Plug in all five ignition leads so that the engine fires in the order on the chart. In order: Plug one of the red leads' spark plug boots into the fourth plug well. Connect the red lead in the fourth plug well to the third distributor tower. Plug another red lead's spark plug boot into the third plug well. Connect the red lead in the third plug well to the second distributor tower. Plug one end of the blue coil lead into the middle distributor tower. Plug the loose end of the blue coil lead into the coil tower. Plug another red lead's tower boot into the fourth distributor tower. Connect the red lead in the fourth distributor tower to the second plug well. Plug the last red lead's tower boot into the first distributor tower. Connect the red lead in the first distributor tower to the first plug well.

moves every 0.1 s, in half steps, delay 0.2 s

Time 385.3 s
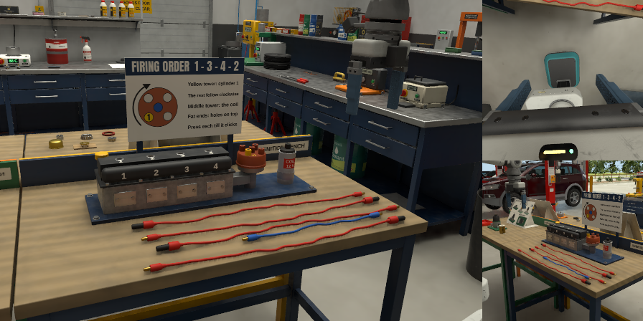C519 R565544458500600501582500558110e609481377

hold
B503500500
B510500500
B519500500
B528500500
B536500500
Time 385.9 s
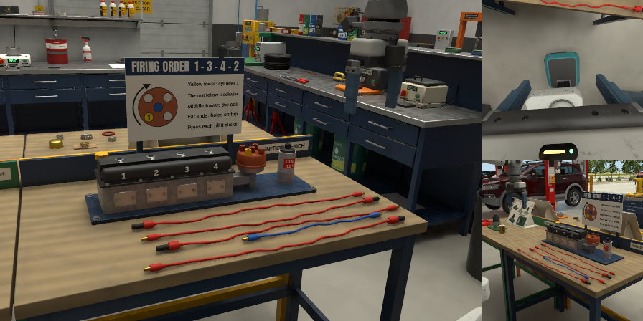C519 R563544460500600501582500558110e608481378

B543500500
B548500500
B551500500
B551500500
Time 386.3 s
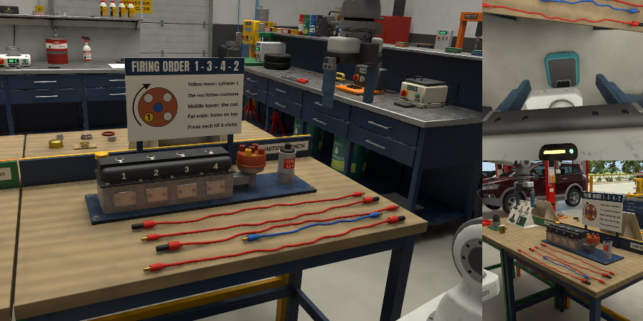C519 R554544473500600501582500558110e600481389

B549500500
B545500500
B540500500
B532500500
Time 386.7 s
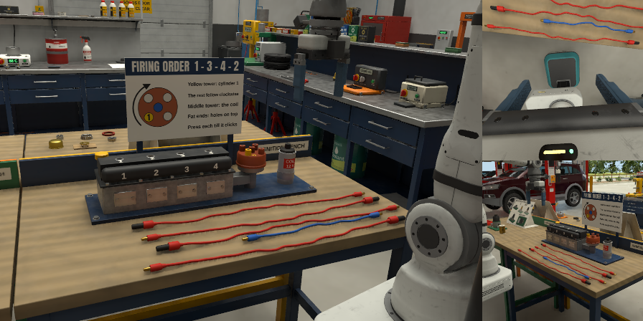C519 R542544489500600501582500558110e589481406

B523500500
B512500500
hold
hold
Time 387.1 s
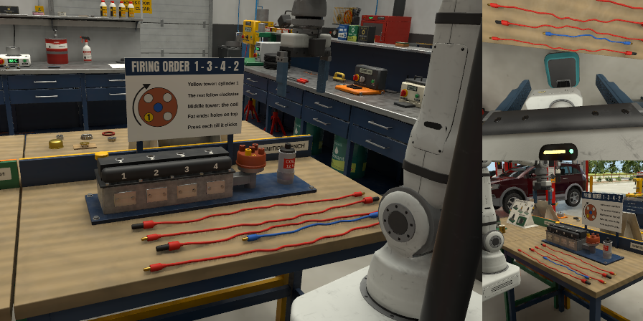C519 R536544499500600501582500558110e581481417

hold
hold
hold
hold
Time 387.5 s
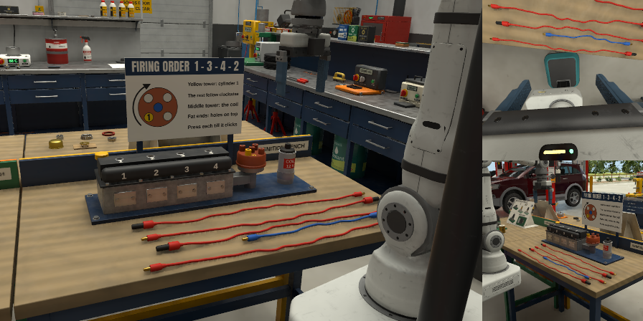C519 R535544499500600501582500558110e580481418

hold
hold
R493508501497504500460
R484520503493512501460
R470534508487518503460
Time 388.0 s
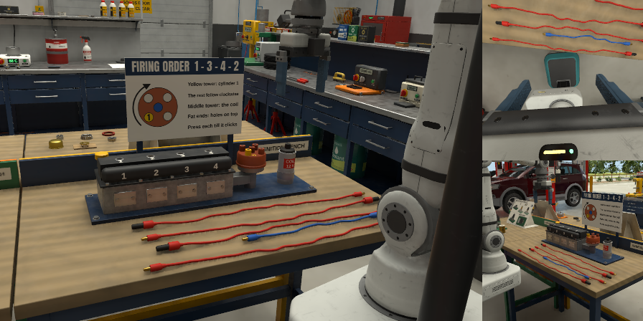C519 R536544499500600501582500558110e580481418

R462546511483524504460
R455552512481530506460
R452556512481532506460
R450556512481532506460
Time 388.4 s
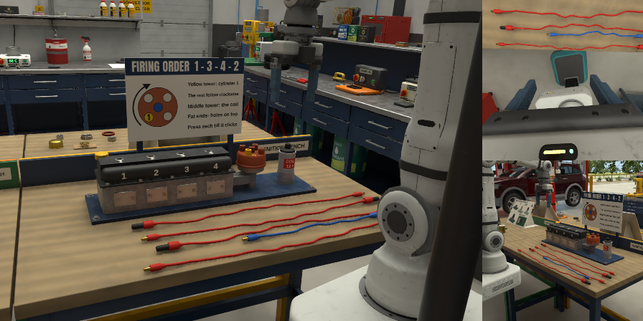C519 R530550501498600493588505548086e577481424

R450556512480532504465
R450556512478532506500
R450556512480532507500
R451556513480532507500
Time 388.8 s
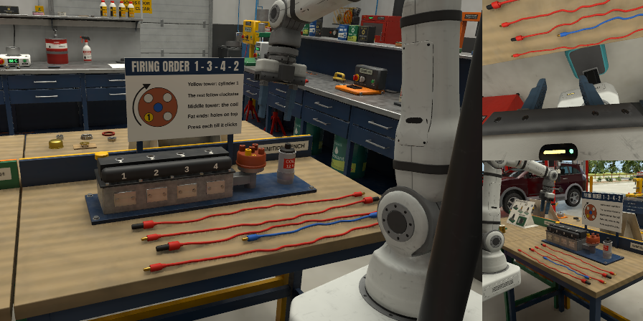C519 R520562503491598481596514525050e570482436

R451554513481532506500
R449554515481532506500
R448554513480532507500
R448554513480532507500
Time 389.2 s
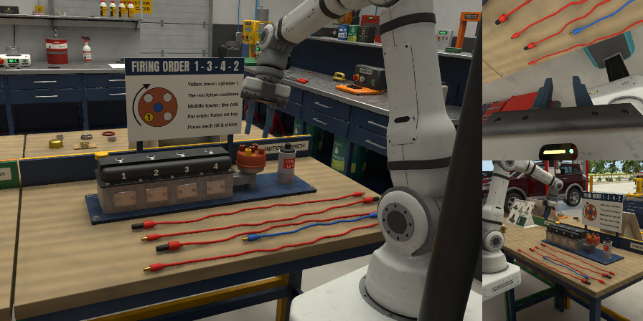C519 R510573506481593470598520500033e563486448

R449556515480532507500
R449554515481532506500
R449554515480532504500
R448554516480532507500
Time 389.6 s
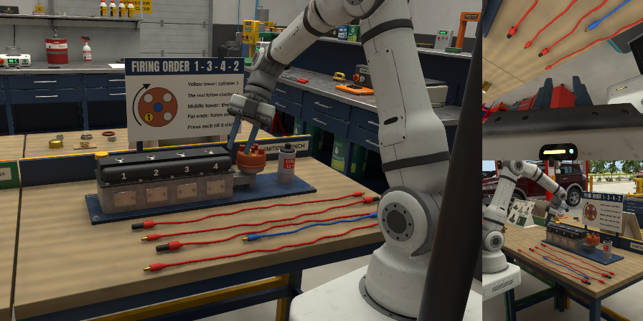C519 R499584510469587462594523475033e557491459

R448554516480532507500
R448554516481532506500
R448554516481532506500
R448554516480532507500
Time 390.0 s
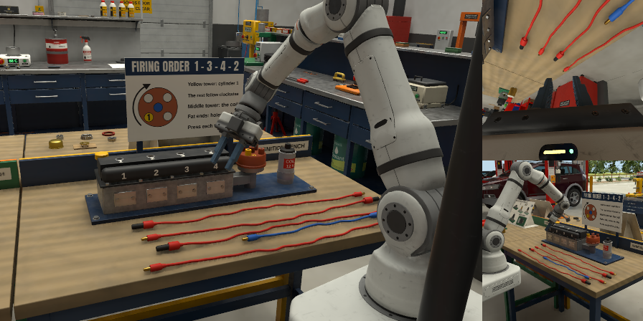C519 R490594513458581459586522454033e551498470

R449554518480532507500
R449554518480532504500
R449554518480532504500
R449554518480532507500
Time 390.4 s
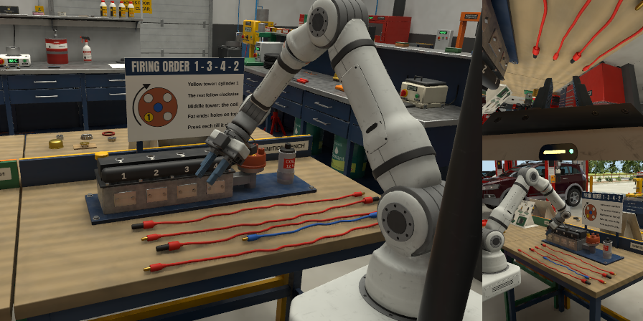C519 R478607517443571459571516431033e546506479

R450554519480532507500
R452550518481530506500
R456546517484528506500
R466534513488522505500
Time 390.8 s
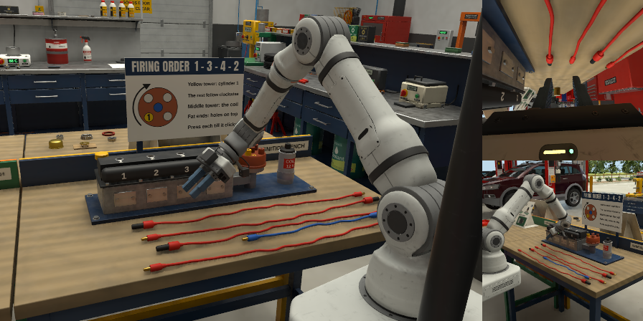C519 R468618521432563463553507416033e540516486

R479522510491516502500
R490510504
hold
hold
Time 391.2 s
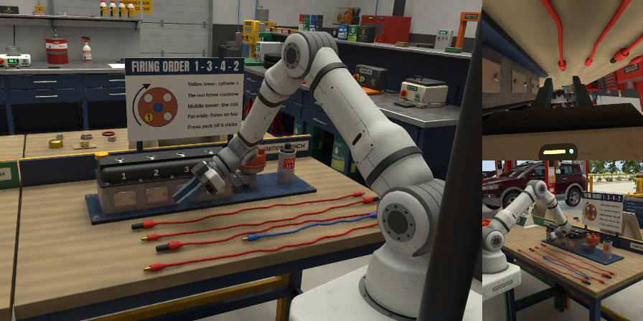C519 R461626524425558468539500408033e536522490

hold
R485506492
R467514483
R445524473500498500500
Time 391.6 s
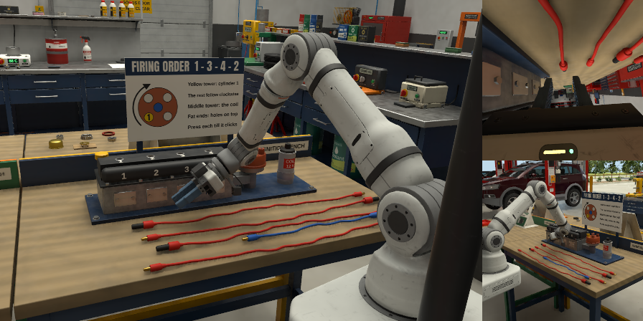C519 R460626524424557469538500407033e536523490

R433532468
R436540468501498502500
R451546474
R471540485
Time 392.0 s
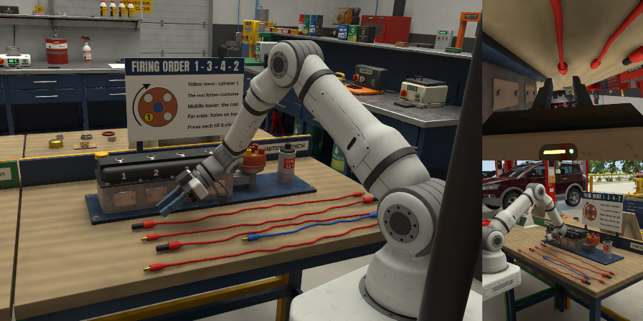C519 R450631520425557468539500408033e529527489

R486530493
R496516498
hold
hold
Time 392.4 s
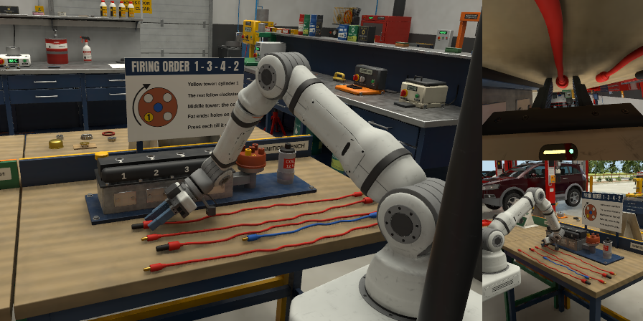C519 R443639516425557468539500408033e523533489

R500502500499500498467
hold
hold
hold
hold
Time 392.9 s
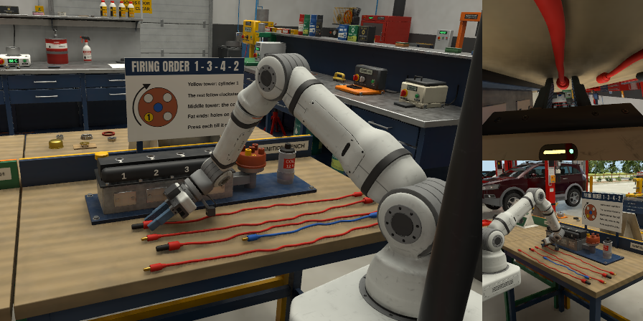C519 R443639517424557468539500408025e523534489

hold
R502492499502498499500
R502474499503498497500
R502444499506496498500
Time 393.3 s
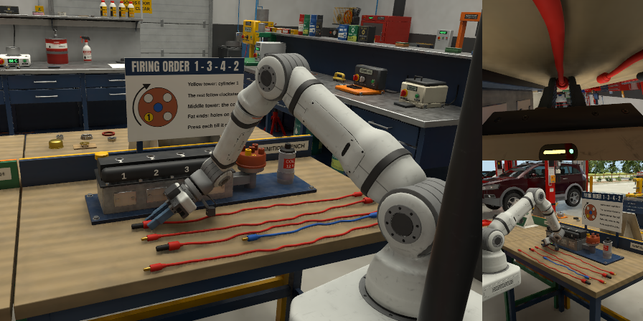C519 R443639517424557468539500408020e523534489

R502418499510492496500
R504402502515488495500
R508398503518486493500
R517406507522482492500
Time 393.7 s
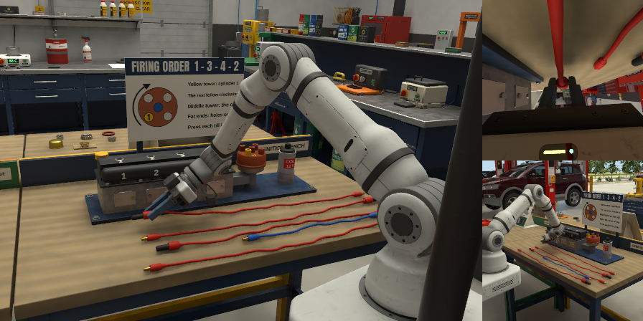C519 R443630516427560468542503409020e525527486

R523420509526480491500
R529438512531478489500
R533450514531476489500
R534456515531474489500
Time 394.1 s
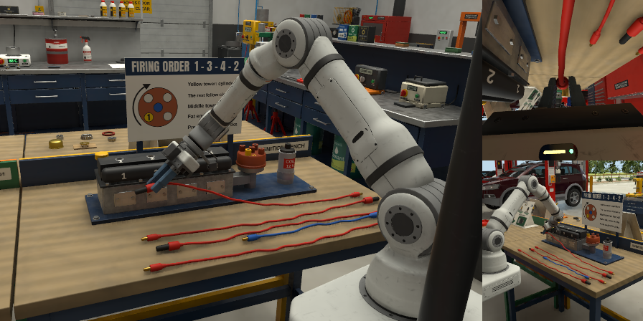C519 R446611518434569470553514416020e531514478

R536458517529476488500
R534460518531476487500
R533460517532476488500
R533460517532476488500
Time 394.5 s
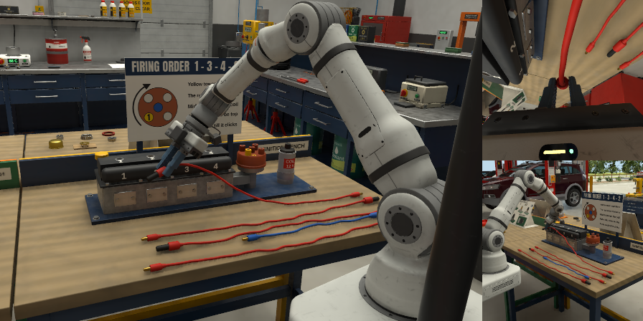C519 R453601521445580475568525431020e535507473

R534462518532476488500
R534464521532476488500
R534468524529476488500
R534470527529478488500
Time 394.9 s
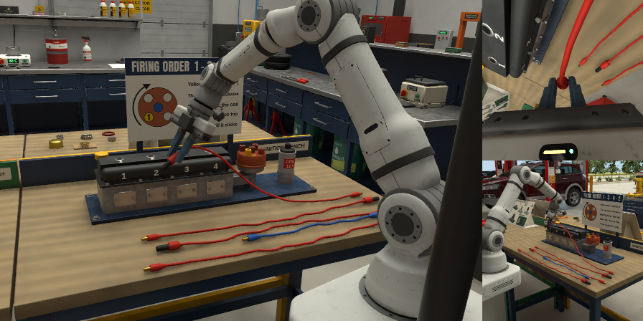C519 R460593524456589486580532450020e539502468

R533472529531478489500
R532476531532476488500
R532478533532476488500
R531482539532476488500
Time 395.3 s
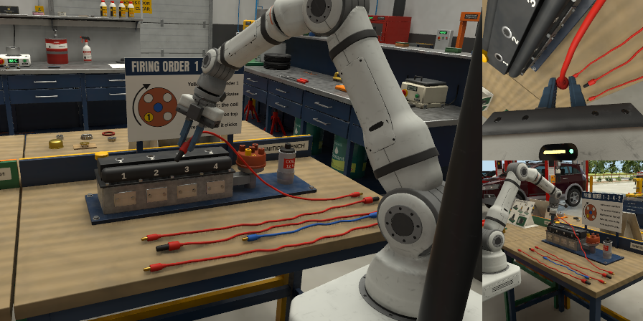C519 R467587529465594499590533471020e542498463

R532486541532476488500
R532490543532476488500
R529496546531478489500
R530500550531478489500
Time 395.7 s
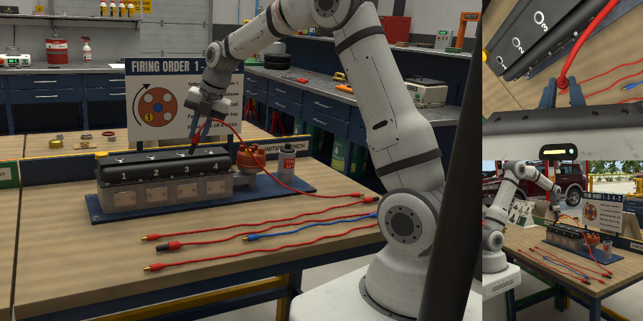C519 R473584536471595512595530491020e545495461

R530502553532478488500
R526504557532476488500
R520504562532476488500
R513506573529478488500
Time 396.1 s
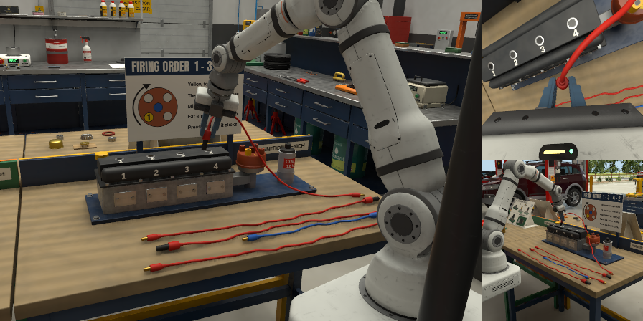C519 R480583547477592531597520515020e547495461

R502508582528480489500
R489512586523482493500
R477512578517488496500
R477508562510494496500
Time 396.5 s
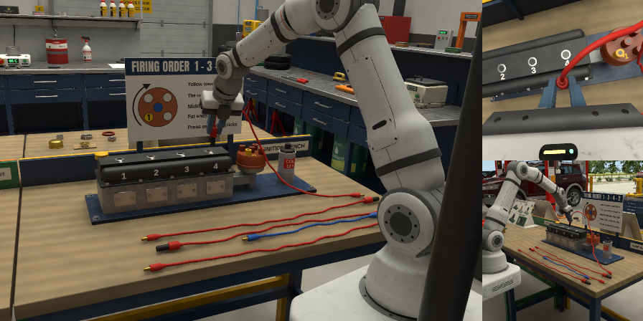C519 R483584561478587545594506533019e546497465

R482504540506496498500
R491502521
hold
hold
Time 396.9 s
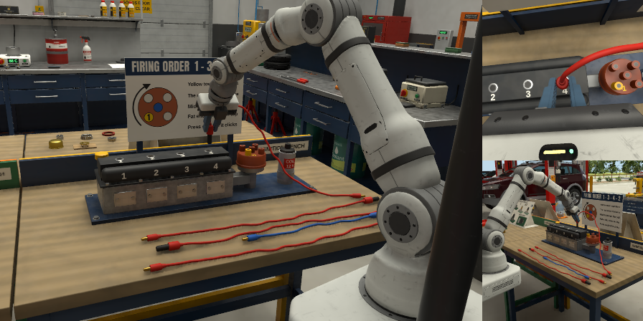C519 R480586574478583551592500540019e541504473

hold
hold
R498508501
R497520503502500499500
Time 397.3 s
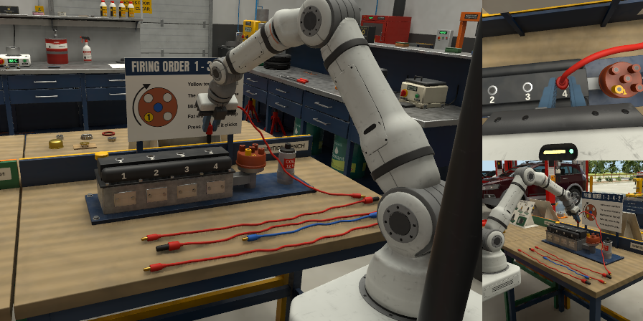C519 R479586575478583551592500540019e541504474

R498526504
R498526504504500499500
R500520503
R500518500
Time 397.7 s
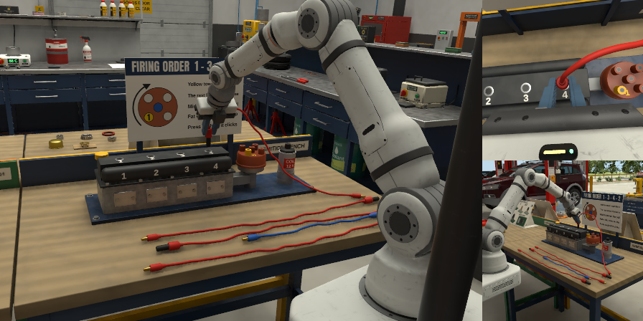C519 R479590576478583551592499540019e540506475

R500516500
R502516499
hold
R500506500
